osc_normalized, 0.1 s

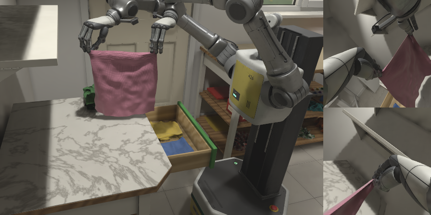R 811 -76 1114, 39 17 -91, 84 35 42, 0, tips 18 46 132, 25 59 134, 6 63 136, -11 57 131. L 561 -45 1110, 27 33 -91, -57 -70 -43, 0, tips 18 -47 135, 24 -57 137, 6 -54 135, -11 -51 131. Base. Camera 899 1001 1457, -30 -82 -49, -95 32 5

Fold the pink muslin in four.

[0.000, 0.000, 0.000, 0.000, 0.000, 0.000, 1.00, 0.000, 0.000, 0.000, 0.000, 0.000, 0.000, 0.000, 0.000, 0.000, 0.000, 0.000, 0.000, 0.000, 0.000, 0.000, 0.000, 0.000, 0.000, 1.00, 0.000, 0.000, 0.000, 0.000, 0.000, 0.000, 0.000, 0.000, 0.000, 0.000, 0.000, 0.000, 0.000, 0.000, 0.000]
